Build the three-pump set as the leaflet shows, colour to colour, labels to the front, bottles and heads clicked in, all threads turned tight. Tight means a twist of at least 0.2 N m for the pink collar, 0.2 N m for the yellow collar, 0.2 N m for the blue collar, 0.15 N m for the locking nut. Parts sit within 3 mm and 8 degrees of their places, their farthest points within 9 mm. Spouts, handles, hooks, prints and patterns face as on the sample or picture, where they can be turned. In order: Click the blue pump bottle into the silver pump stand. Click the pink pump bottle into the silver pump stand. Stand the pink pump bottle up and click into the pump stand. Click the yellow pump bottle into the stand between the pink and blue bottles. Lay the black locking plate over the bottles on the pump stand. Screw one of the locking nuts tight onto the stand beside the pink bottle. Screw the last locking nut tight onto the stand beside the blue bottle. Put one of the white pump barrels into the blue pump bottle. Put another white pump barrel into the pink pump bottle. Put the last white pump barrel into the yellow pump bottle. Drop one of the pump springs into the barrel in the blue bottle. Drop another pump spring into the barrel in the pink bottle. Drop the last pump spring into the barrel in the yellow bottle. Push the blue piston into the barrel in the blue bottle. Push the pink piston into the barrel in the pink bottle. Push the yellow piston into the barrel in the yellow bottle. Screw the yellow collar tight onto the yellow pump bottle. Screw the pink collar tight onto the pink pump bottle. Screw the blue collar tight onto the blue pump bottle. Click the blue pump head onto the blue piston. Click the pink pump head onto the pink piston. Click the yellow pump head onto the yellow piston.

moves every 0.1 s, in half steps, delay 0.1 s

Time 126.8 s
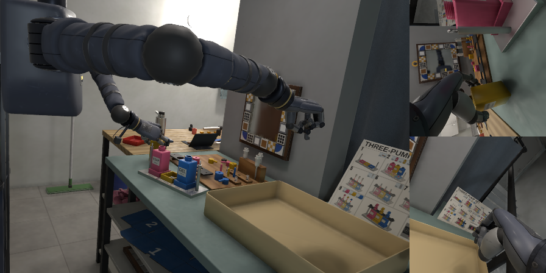C513 R575539467539590517584457533000t521544580i518547624m506544575r490540566l478539560e489498385 L460592601523562575404501528062t515492624i524415626m506415625r490460565l478461559e381514619

L499456489
L500456491494496501500
L500468496480490501500
L501478502471486501500
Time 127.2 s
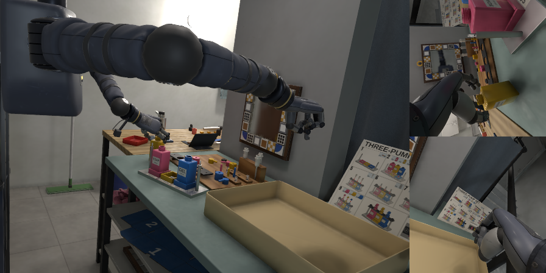C513 R575538467540590517584457533000t521544580i518547624m506544575r490540566l478539560e489498385 L459584599521564574404501527062t515492624i524415626m506415625r490460566l479461559e378511620

L502482504469484501500
L502484504467484502500
L502484504467484502500
L503484505469484501500
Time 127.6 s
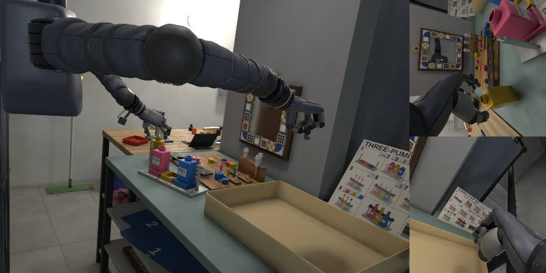C513 R575539467540590517584457533000t521544580i518547624m506544575r490540566l478539560e489498385 L459581599513579559401505515062t515492624i524415626m506415625r490460566l479461559e373507620

L503484505469484501500
L502486508468484503500
L502486508468486503500
L502486508469486501500
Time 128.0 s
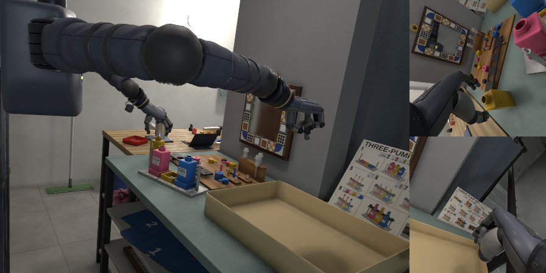C513 R575539467540590517584457533000t521544580i518547624m506544575r490540566l478539560e489498385 L460578599506592540400506502062t515492624i524415626m506415625r490460566l479461559e368504620

L502488508469484501500
L503490510469484501500
L504492512467484502500
L503498514471486501500
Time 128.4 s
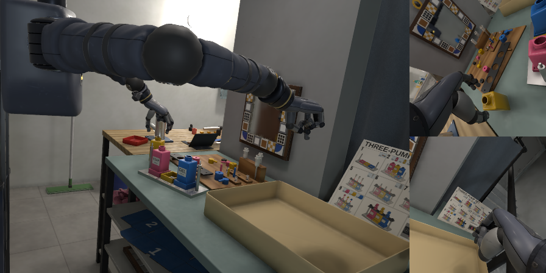C513 R575538467540590517584457533000t521544580i518547624m506544575r490540566l478539560e489498385 L460576600502598517401504489062t515492624i524415626m506415625r490460566l479461559e364503619

L503508514479490502500
L503512510487492500500
L500508504
hold
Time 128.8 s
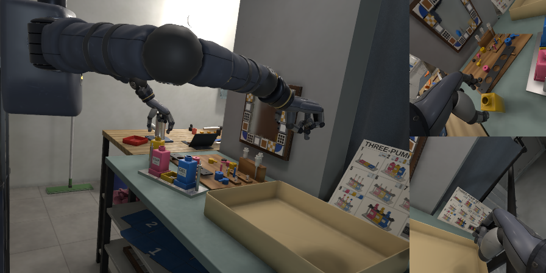C513 R575538467540590517584457533000t521544580i518547624m506544575r490540566l478539560e489498385 L461577602500600500402500481062t515492624i524415626m506415625r490460566l479461559e363503619

hold
L500500500
hold
hold
L499518498t500492500i500508500m500509500
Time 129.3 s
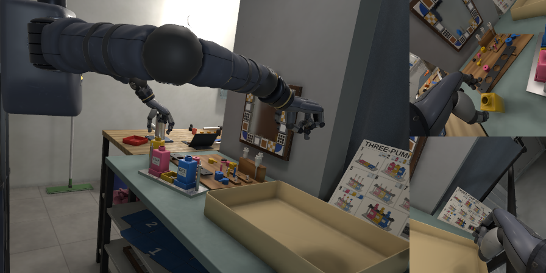C513 R575538467540590517584457533000t521544580i518547624m506544575r490540566l478539560e489498385 L461577602500600500402500480062t515492624i524415626m506415625r490460566l479461559e363503619

L497534499t500497500i500501500m500502500
L498536501t500487499i499506500m500506499r500500498l500500499e516498505
L500528500t500496500i500505500m500505500r499500500l501500500e514500502
L502514499500502500500t500496500i500505500m500505500r500500501
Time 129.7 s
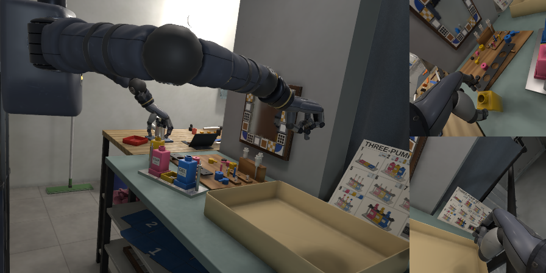C513 R575539467540590517584457533000t521544580i518547624m506544575r490540566l478539560e489498385 L460583602500600500402500480052t515486624i524419626m506419625r490460566l478461559e365503619

Lt500501500i500501499m500501500r500500501l500500501
Lt501488498i500507499m500505499r500500499l500500499
Lt501476495i499512498m500510497r500500497l500500497
Lt499500500i500502500m500502500r500500501l501500500
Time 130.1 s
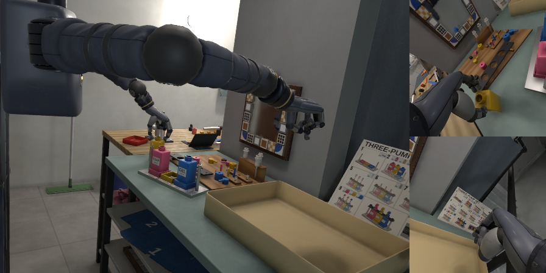C513 R575538467540590517584457533000t521544580i518547624m506544575r490540566l478539560e489498385 L461585602500600500402500481040t516480624i523425625m506425625r490460566l479461559e366503619

Lt499500502i500505501m500507501r500500501l500500501
Lt499508502i501497501m500509502l500500502
Lt500501500i501500500m500502500
Lt501487497i499507498m500503498r500500499l500500499
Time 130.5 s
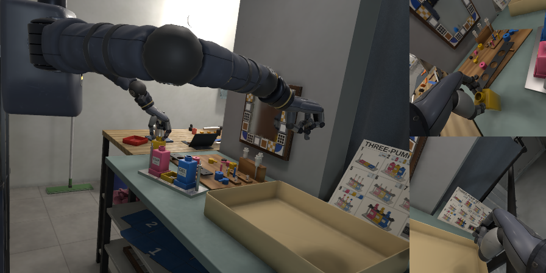C513 R575539467540590517584457533000t521544580i518547624m506544575r490540566l478539560e489498385 L461585602500600500402500481025t515473624i523432625m506434625r490460566l479461559e366503619

Lt502476493i498513497m500506496r500500497l501500497
Lt503473490i498515496m499511495
Lt502482494i499510498m499509497r500500497l501499497
L500498500t502482494i499511497m500510497r500500497
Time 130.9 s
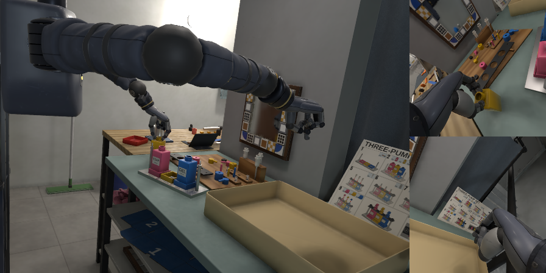C513 R575539467540590517584457533000t521544580i518547624m506544575r490540566l478539560e489498385 L461585602500600500402500481017t515467623i523435625m506436624r490460563l479461557e366503619

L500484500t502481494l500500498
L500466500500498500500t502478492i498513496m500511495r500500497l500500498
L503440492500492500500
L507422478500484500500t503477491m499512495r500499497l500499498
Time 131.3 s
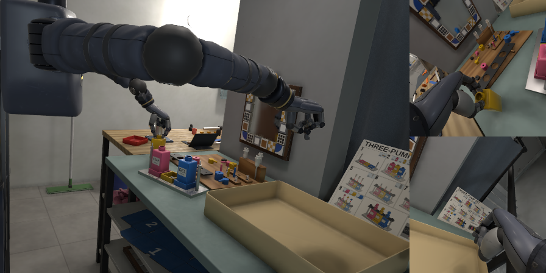C513 R575539467539590517584457533000t521544580i518547624m506544575r490540566l478539560e489498385 L461582602500600500402500481016t515467623i524435625m506436625r490460561l479460555e365503619

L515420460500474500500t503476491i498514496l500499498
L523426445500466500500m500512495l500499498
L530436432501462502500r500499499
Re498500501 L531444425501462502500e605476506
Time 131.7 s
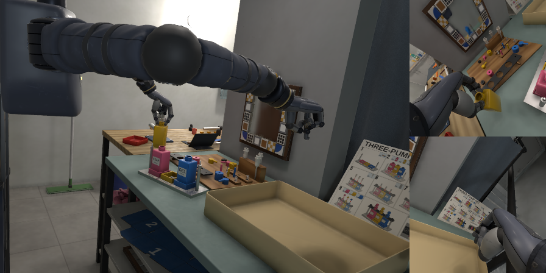C513 R575538467540590517584457533000t521544580i518547624m506544575r490540566l478539560e489498385 L463565595501600500407500463016t515467623i523436625m506436624r490459557l478459552e368501620

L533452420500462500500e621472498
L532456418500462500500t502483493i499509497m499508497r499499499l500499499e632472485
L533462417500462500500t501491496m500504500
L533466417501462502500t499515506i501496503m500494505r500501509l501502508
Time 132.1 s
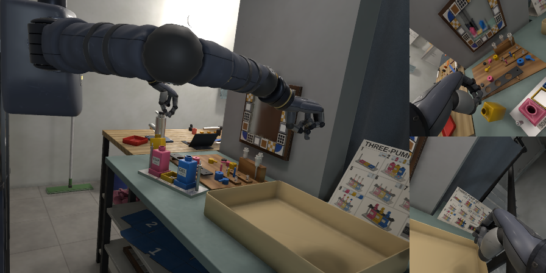C513 R575538467540590517584457533000t521544580i518547624m506544575r490540566l478539560e489498385 L470554578500600500422500438000t516452619i522444623m506446621r490458557l478458551e393495619

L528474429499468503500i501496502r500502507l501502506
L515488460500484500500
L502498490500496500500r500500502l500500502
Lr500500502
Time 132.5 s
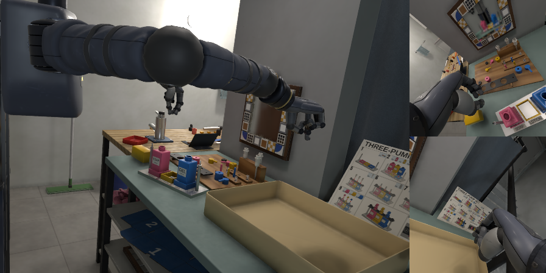C513 R576539467539590517584457533000t521544580i518547624m506544575r490540566l478539560e489498385 L476548563500600500437500423010t515465624i524440625m506440625r490460563l479460557e416492612

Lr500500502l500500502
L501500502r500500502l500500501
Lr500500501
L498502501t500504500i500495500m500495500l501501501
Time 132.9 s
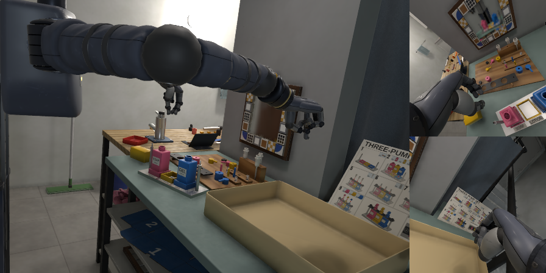C513 R575538467540590517584457534000t521544580i518547624m506544575r490540566l478539560e489498385 L475548564500600500437500423012t515467625i524440625m506440626r490460566l478460559e416492612

L487506514t500513500i500487500m500487500
L473512530498500496500t500520500i500480500m500480500
L455520548493500490500t500520500i500480500m500480500
L443528564485500485500
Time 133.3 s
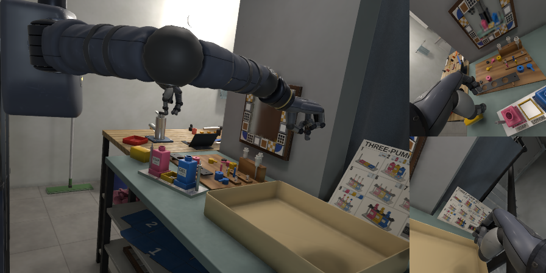C513 R575539467539590517584457533000t521544580i518547624m506544575r490540566l478539560e489498385 L474549566500600500436500423028t515475625i524431625m506431626r490460566l479461560e411493614

L434532573483500480500
L431532575481500476500
L431532575481500476500
L432532574481500476500
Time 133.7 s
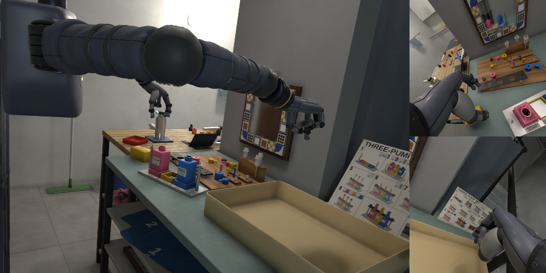C513 R575539467539590517584457534000t521544580i518547624m506544575r490540566l478539560e489498385 L461556581515598488436500423061t515491625i524415625m506415626r490460566l479461560e376500621

L434536573481500476500
Re502500499 L439542573480498474500e357498437
L442556566478498475500e392496441
Re502500499 L451568557480500474500e433500458
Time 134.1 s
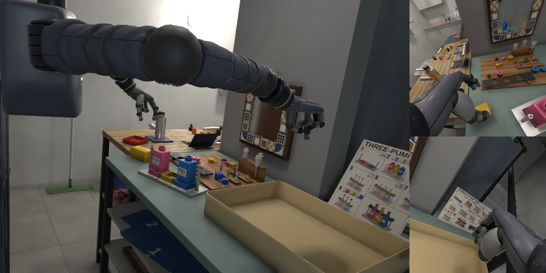C513 R575538467539590517584457533000t521544580i518547624m506544575r490540566l478539560e489498385 L447564597531591474436500423062t515491625i524415625m506415626r490460566l479461560e340501610

Re502500499 L462582545481500476500e468512478
L476586531483500480500e491528491
L487578514489500488500e504540500
L496564502495500494500e512536505
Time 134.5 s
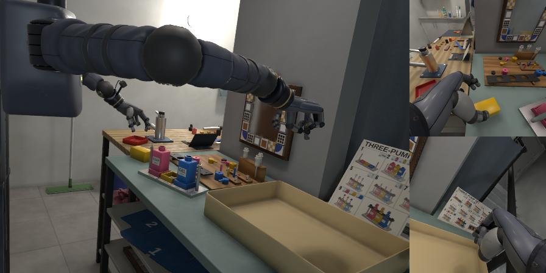C513 R575539467540590517584457533000t521544580i518547624m506544575r490540566l478539560e489498385 L439581606546580461436499423062t515491625i524415625m506415626r490460566l479461560e331504605

L500550500e521516514
L498538501e534494523
L499524498e532484522
L501510497e520490512
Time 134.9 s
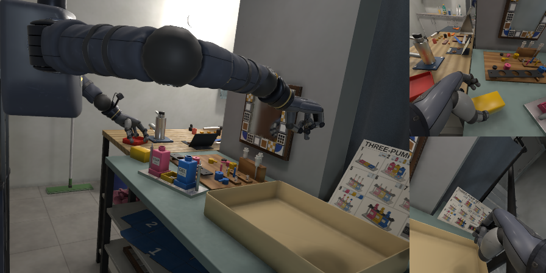C513 R575538467540590517584457533000t521544580i518547624m506544575r490540566l478539560e489498385 L438592607548578459436499423062t515491625i524415625m506415626r490460566l479461560e335508607

Le507494505
hold
hold
L502500499
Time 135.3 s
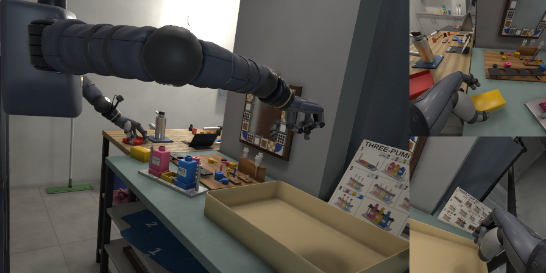C513 R575539467539590517584457533000t521544580i518547624m506544575r490540566l478539560e489498385 L438594607548578459436499423062t515491625i524415625m506415626r490460566l479461560e338506609

hold
hold
L501508497505500506500
L502516495512498514500
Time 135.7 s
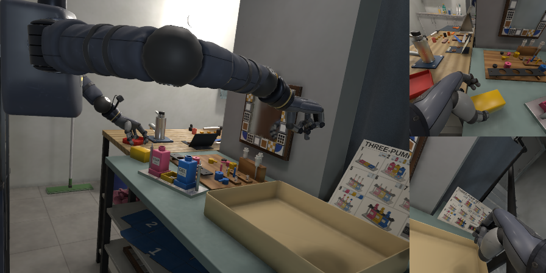C513 R575539467539590517584457533000t521544580i518547624m506544575r490540566l478539560e489498385 L439594606548578460436499423062t515491625i524415625m506415626r490460566l479461560e338506609

L503522494516498518500
L504526495517498520500
L503526496514498518500
L501526497508498511500
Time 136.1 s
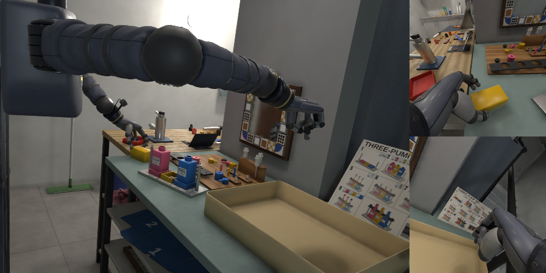C513 R575539467540590517584457533000t521544580i518547624m506544575r490540566l478539560e489498385 L439598606538587469437500422062t515491625i524415625m506415626r490460566l479461560e346504613

L499524498505500504500
L500520500
L500512500
hold
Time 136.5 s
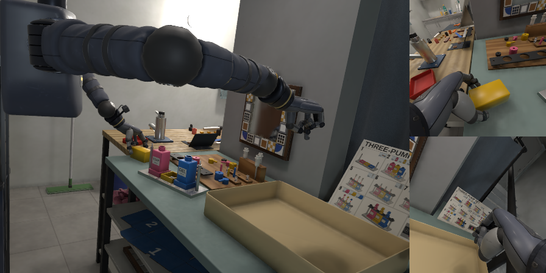C513 R575538467540590517584457533000t521544580i518547624m506544575r490540566l478539560e489498385 L439604605534590473438500422062t515491625i524415625m506415626r490460566l479461560e353505616

hold
hold
Lt500492500i500509500m500509500
Lt500488500i500513500m500512500
Lt500493500i500508500m500508500
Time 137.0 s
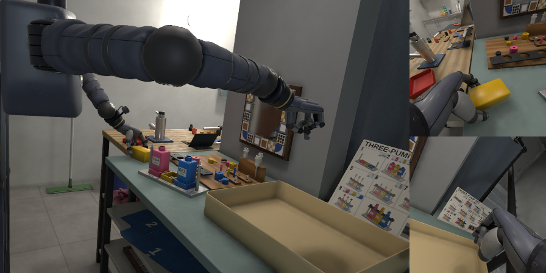C513 R575538467540590517584457533000t521544580i518547624m506544575r490540566l478539560e489498385 L439604606534590473438500422058t515490625i524417625m506417626r490460566l479461560e353505616

Lt500493499m500502499r500500499l500500499
Lt501480496i499506499m500506497r500500497l500500498
Lt502469492i498513498m500512496l500500497
Li498515497m500514496r500500497
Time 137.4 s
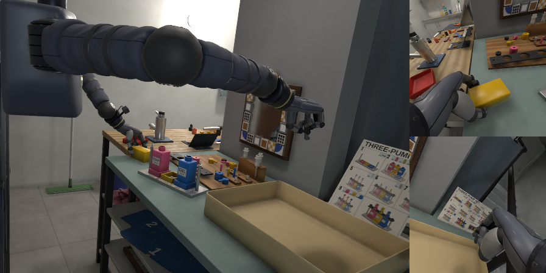C513 R575539467540590517584457533000t521544580i518547624m506544575r490540566l478539560e489498385 L439604606534590473438500422045t515483625i524423625m506422625r490460565l479461559e353505616

Lt503470491i499518496m500517495r500500497l501499497
L500494500r500500497
L500484500r500500497l501499498
L500470500i498517497r500499497l500500498
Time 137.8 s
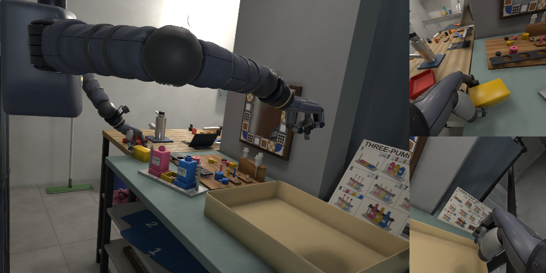C513 R575539467539590517584457533000t521544580i518547624m506544575r490540566l478539560e489498385 L439603606534590473438500422043t515482624i524424625m507423625r490460561l479460555e353505616

L499454498503500501500
L501450497510506502500m499516496r500499498l500500498e466488486
L503458496521514505500
L507470496528520506500t503471492i498516497m499515496r500499498l500499498
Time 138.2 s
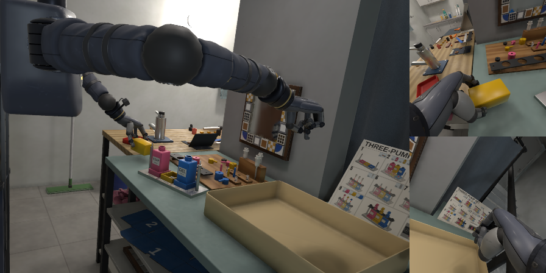C513 R575538467540590517584457533000t521544580i518547624m506544575r490540566l478539560e489498385 L439594606532592477435504424043t515482624i524424625m506423625r490459558l479460553e346503613

L509480495531522507500t503472493i498515497
L508482494532520506500t503473493m500514496r499499499l500499499
L510482493531520504500r499499499
L510484493531522504500i499514497r500498499l500499500
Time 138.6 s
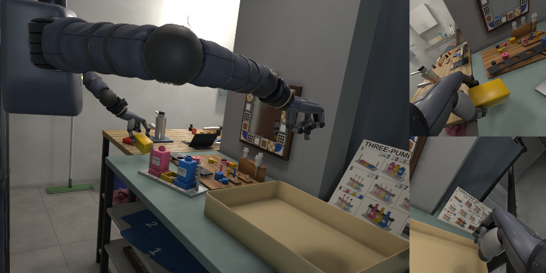C513 R575539467539590517584457533000t521544580i518547624m506544575r490540566l478539560e489498385 L440590605526597495424517437044t516482624i523423625m506423625r490458556l478459551e345503613

L511486492530522505500
L513488491531520507500t502474494m499513497
L516490492532520506500
L514492493531522504500
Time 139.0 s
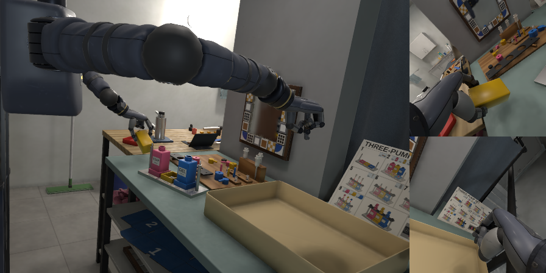C513 R575538467540590517584457533000t521544580i518547624m506544575r490540566l478539560e489498385 L443587604522597513414526455044t516482624i524424625m506424625r490457556l478458551e349503614

L513492491530522505500e517510507
L515494490531520507500e522510507
L516494492532520506500e526510507
L516496492531520504500t502472493m500513496e526508507
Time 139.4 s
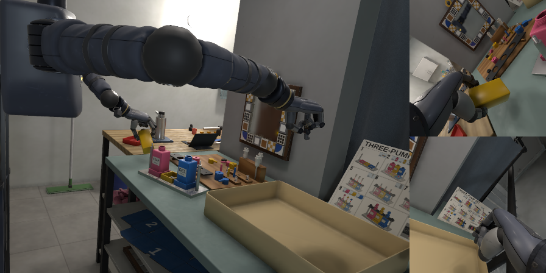C513 R575538467540590517584457533000t521544580i518547624m506544575r490540566l478539560e489498385 L446585603522592532408530476044t516483624i523424625m506424625r490457556l478458551e353504616

L515498490530522505500e522510504
L516498492531522507500
L516498492532520506500t502471492i499515497
L516500492531520504500
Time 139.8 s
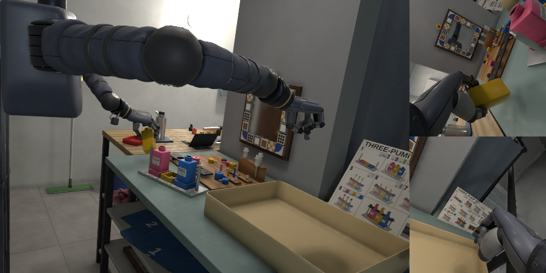C513 R575539467540590517584457533000t521544580i518547624m506544575r490540566l478539560e489498385 L449585602525585547405530496044t516483624i523424625m506424625r490457556l478458551e359506618

L514500493530522505500
L514500493531522507500
L514500493532520506500
L516502492532520506500
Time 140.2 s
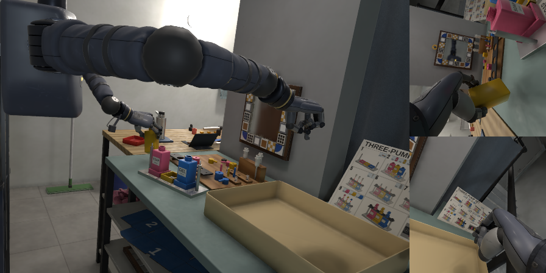C513 R575538467540590517584457533000t521544580i518547624m506544575r490540566l478539560e489498385 L453584601531571563405523520043t516482624i524424625m506424625r490457556l478458551e364508619

L516502492530520505500
L514504493530522505500
L512506494531522507500e511514499
L514510493532520506500
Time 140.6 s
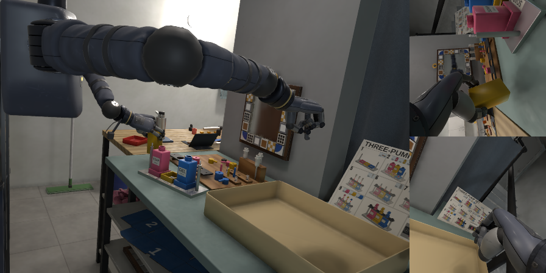C513 R575539467539590517584457533000t521544580i518547624m506544575r490540566l478539560e489498385 L457584599539556573409513540043t516482624i524424625m506424625r490457556l478458551e369511619

L517516493531520504500
L515522494522516504500
L507528496511508503500t501472493i499514497
L502524499
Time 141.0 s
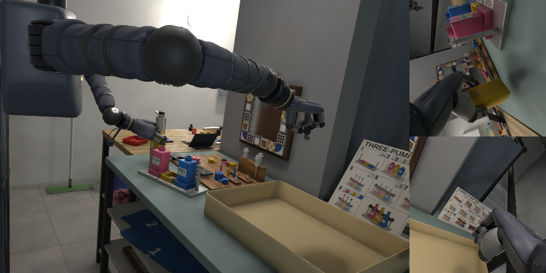C513 R575539467539590517584457533000t521544580i518547624m506544575r490540566l478539560e489498385 L461588598547543577415501552043t516482624i524424625m506424625r490457556l478458551e373514619

L500512500502502499500
hold
hold
L500500500
hold
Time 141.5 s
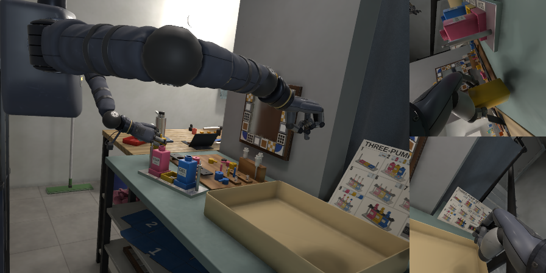C513 R575539467540590517584457533000t521544580i518547624m506544575r490540566l478539560e489498385 L461590598548542577415500553043t515483624i524424625m506424625r490457556l478458551e375516619

hold
L502500499498484501500
L506502499498470501500
L507504496500466500500
L507504496500464500500
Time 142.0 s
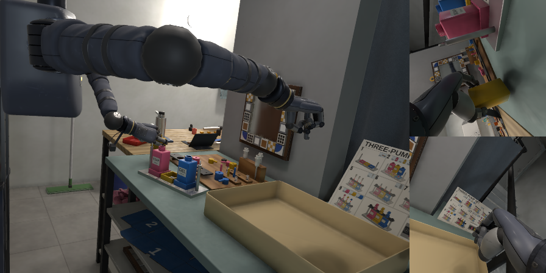C513 R575538467540590517584457533000t521544580i518547624m506544575r490540566l478539560e489498385 L461591599537543583409501541043t515483624i524424625m506424625r490457556l478458551e380519619

L508504498500464500500e559530487
L506504499498466501500e555528485
L504506498500472500500
L501510497500480500500
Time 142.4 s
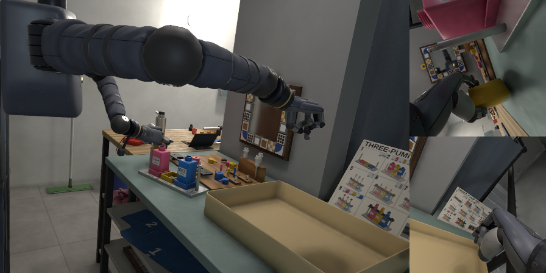C513 R575539467540590517584457533000t521544580i518547624m506544575r490540566l478539560e489498385 L462592599517543589402501519043t515483624i524424625m506424625r490457556l478458551e391525616

L502510499500490500500
L500510500
L498506501
L500502500
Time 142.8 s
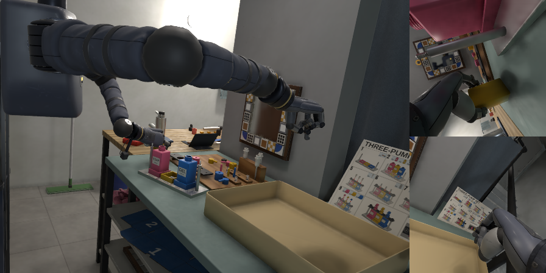C513 R575539467540590517584457533000t521544580i518547624m506544575r490540566l478539560e489498385 L462594598509543590400500509043t515483624i524424625m506424625r490457556l478458551e395529614

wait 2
L500502500t501486498i499507499m500507499
Lt501500500i500500501m500501500
Lt500501500i500498500m500498500
Lt500502500i500497500m500497500
Lt500503500i500496500m500496500
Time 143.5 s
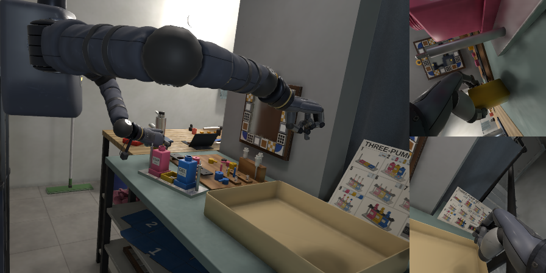C513 R575539467540590517584457533000t521544580i518547624m506544575r490540566l478539560e489498385 L462594598509543590400501509046t515485624i524423626m506423625r490457556l478458551e395529614

Lt501508500i500493500m500493500r500501502l500501501
Li500494500r500504504l500500503
Lr500501505l500501503
Lt500501500r500501503l501502506
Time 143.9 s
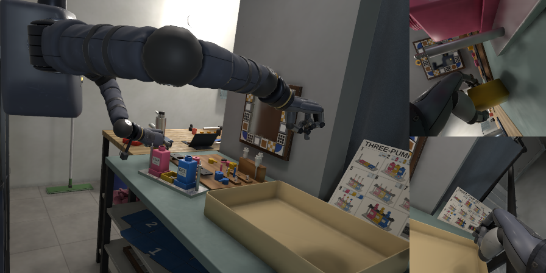C513 R575539467539590517584457533000t521544580i518547624m506544575r490540566l478539560e489498385 L462594598509543590400500509060t515491624i524416625m506416625r490458558l478459552e395529614

Lr499499504
Ll500500503
Lr500500503l500500502
L499494498
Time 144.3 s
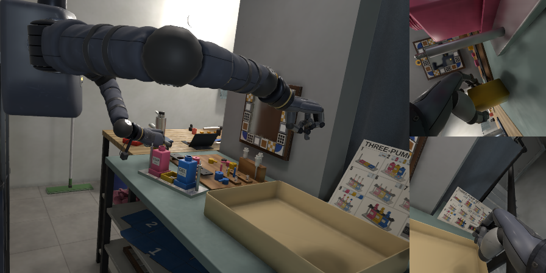C513 R575539467540590517584457533000t521544580i518547624m506544575r490540566l478539560e489498385 L462594598509543590400500509063t515493624i524415625m506415625r490459563l478460558e395529614

L500482496r500500502
L500466491r500500502
L499454489r500501501
L498456492497504504500r500501501e492472511
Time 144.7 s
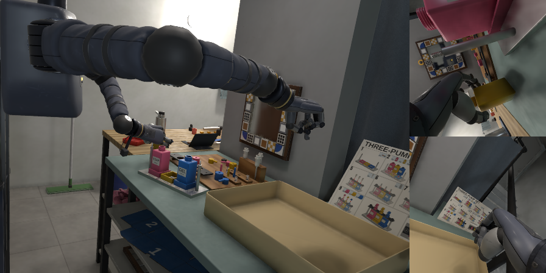C513 R575539467540590517584457533000t521544580i518547624m506544575r490540566l478539560e489498385 L462589597509543590400500510063t515493624i524415625m506415625r490459566l478461559e395528615

L498468496492512511500
L497480499488520515500
L496488502486526516500
L496490502484528517500
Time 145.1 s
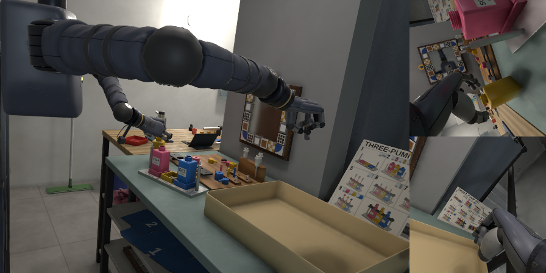C513 R575539467539590517584457533000t521544580i518547624m506544575r490540566l478539560e489498385 L461583596514550585402493520063t515493624i524415625m506415625r490460566l478461559e390521618

L496492502482528518500
L499492503483526520500
L499490503485526519500
L499490503484528517500
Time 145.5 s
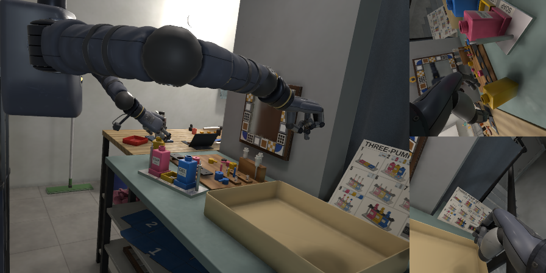C513 R575538467540590517584457533000t521544580i518547624m506544575r490540566l478539560e489498385 L461582596523562575410483541063t515493624i524415625m506415625r490460566l478461559e378512620

L497492504482528518500
L498492505482528518500
L500492504483528520500
L500492504483526520500
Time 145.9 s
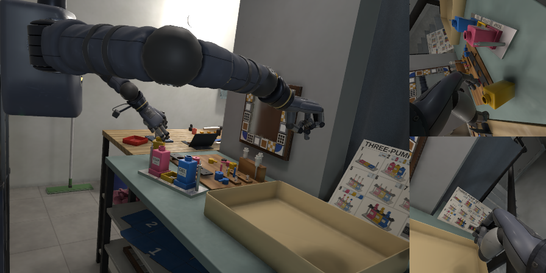C513 R575538467540590517584457533000t521544580i518547624m506544575r490540566l478539560e489498385 L461580596527572563422478559063t515493624i524415625m506415625r490460566l478461559e369506620

L500492504484526517500
L500492504484528517500
L500492504483528520500
Re498500501 L500492504483528520500e518482504
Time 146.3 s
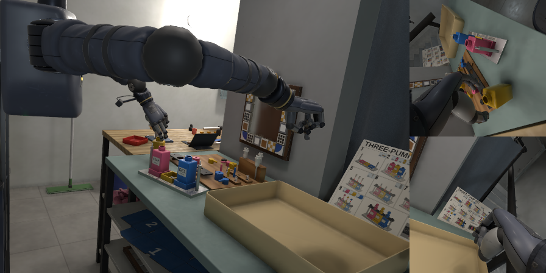C513 R575539467540590517584457533000t521544580i518547624m506544575r490540566l478539560e489498385 L461579597528584547441477577063t515493624i524415625m506415625r490460566l478461559e366502620

L499494503483528520500
L502494504483528520500
L502494504483528520500
L502492504483528520500
